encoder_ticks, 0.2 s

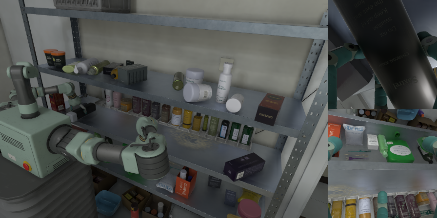R joints 25 105 -26 139 117 -67 -15, 329 -355 1098, 29 25 -92, 22 92 32, 118, tips 0 -67 147, 58 33 147, -58 34 147. L joints 80 59 -80 91 97 -89 149, 596 403 1026, 36 4 -93, 0 -100 -4, 58, tips 0 57 146, 21 -17 144, -21 -16 143. Torso joints 451. Base. Camera -380 -795 1766, 81 39 -44, 45 -89 5
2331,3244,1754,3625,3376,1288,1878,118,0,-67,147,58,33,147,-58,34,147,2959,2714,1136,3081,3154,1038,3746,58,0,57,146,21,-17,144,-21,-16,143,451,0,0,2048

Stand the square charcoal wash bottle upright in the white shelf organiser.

2332,3245,1751,3625,3376,1290,1876,118,0,-67,147,59,34,146,-59,34,146,2959,2724,1141,3095,3159,1042,3737,43,0,13,136,16,11,134,-14,11,134,451,0,0,2048
